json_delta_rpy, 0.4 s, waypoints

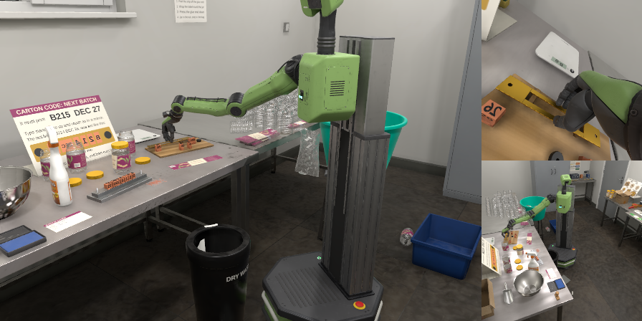R 571 -619 39, -3 -2 -100, 37 -93 1, 21, tips 14 29 124, 23 65 125, 6 67 126, -10 41 58. Base. Camera 771 1370 614, -26 -91 -33, -96 28 -1

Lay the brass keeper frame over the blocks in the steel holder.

{"arm": {"position": {"x": -4.8, "y": -2.9, "z": 32.2}, "rotation": {"roll": -0.6, "pitch": 0.9, "yaw": -0.9}, "grip": 0.07, "thumb": {"thumb_x": 1.9, "thumb_y": 13.6, "thumb_z": -4.1}, "index": {"index_x": -0.1, "index_y": -5.8, "index_z": -2.0}, "middle": {"middle_x": -0.4, "middle_y": -8.2, "middle_z": -3.2}, "ring": {"ring_x": 0.0, "ring_y": 0.6, "ring_z": -1.0}}}
